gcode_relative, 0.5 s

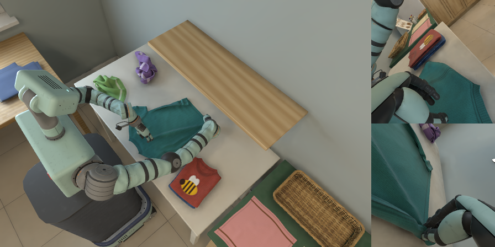R 691 -162 21, 31 0 -95, 45 88 15, 0, tips 12 30 106, 19 41 105, 3 42 107. L 351 -30 64, -1 0 -100, -32 95 0, 24, tips 12 -21 104, 18 -57 106, 4 -57 105. Base. Camera 101 -643 1276, 34 39 -86, 76 -65 0

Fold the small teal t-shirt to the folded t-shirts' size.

T1 G91 G1 X-0.1 Y-0.3 Z0.0
T2 G91 G1 X9.7 Y-100.5 Z2.9 A0.0 B0.0 C8.2 S23.7
